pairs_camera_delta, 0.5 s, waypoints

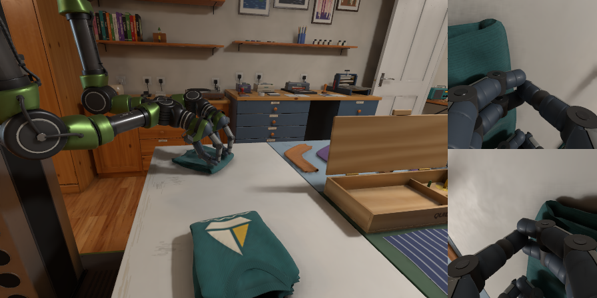R -26 35 743, 50 83 24, -83 38 40, 0, tips 0 -3 145, 12 4 147, -12 6 146. L 14 7 818, 37 93 0, 71 -28 -65, 0, tips 0 3 145, 12 -6 146, -12 -3 147. Base. Camera 362, 3 -93 -37

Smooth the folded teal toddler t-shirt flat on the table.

R: position x=-3 y=+25 z=+5 rotation rx=-0.1 ry=+0.0 rz=+0.0 grip=+1 thumb thumb_x=+0 thumb_y=+0 thumb_z=-1 index index_x=+0 index_y=-1 index_z=-1 middle middle_x=+0 middle_y=-1 middle_z=+0 | L: position x=-3 y=+25 z=+4 rotation rx=-0.1 ry=+0.1 rz=-0.1 grip=+1 thumb thumb_x=+0 thumb_y=-6 thumb_z=-2 index index_x=+0 index_y=+2 index_z=-1 middle middle_x=+0 middle_y=+3 middle_z=-2 | base forward=+0 left=+0 turn_left=+0.0
